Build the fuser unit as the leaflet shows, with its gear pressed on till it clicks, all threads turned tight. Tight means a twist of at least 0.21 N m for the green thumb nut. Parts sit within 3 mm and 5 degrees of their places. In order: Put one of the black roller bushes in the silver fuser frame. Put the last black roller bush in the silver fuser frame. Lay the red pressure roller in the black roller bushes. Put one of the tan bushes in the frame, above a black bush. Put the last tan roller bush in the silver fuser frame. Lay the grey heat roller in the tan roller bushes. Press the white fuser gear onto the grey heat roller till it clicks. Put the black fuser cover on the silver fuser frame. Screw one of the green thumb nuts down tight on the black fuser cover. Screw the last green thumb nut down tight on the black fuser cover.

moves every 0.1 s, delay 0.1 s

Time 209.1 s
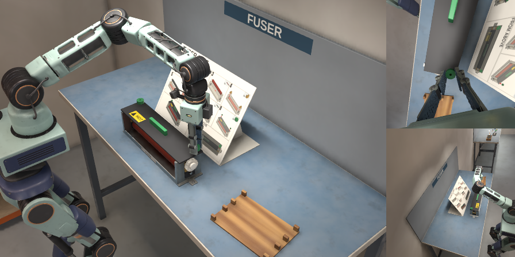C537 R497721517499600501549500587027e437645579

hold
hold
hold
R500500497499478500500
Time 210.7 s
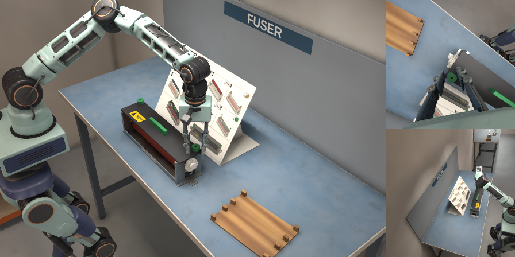C537 R497721515498600499400498497035e433630571

R500499500500448500500
R500500501500448501500
R500500500500449501500
R498500500500448501500e496490489
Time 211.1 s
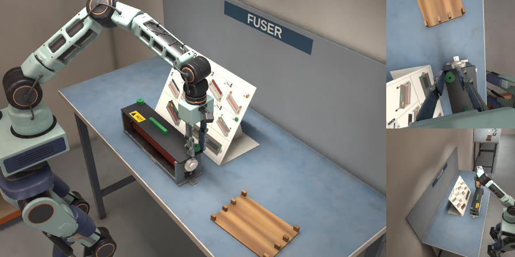C537 R498721515499600499432498427036e431625566

R497500499500448501500
R498500497500449501500
R498500496500448501500e496490486
R498500496500449501500e496491488
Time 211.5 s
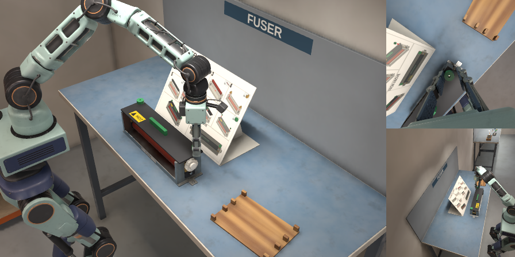C537 R498721516499600499505499400036e429620561

R498499495500448501500e496491486
R499499495500448500500e496492485
R500499496499448500500
R500500496499449500500
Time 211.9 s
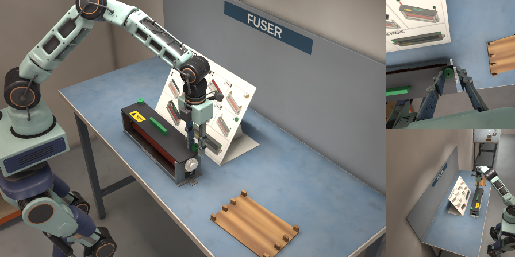C537 R497721516499600499575501433036e427616555

R500500497500448501500
R500500499500448501500
R500500501500448500500e497495489
R500500501500449500500
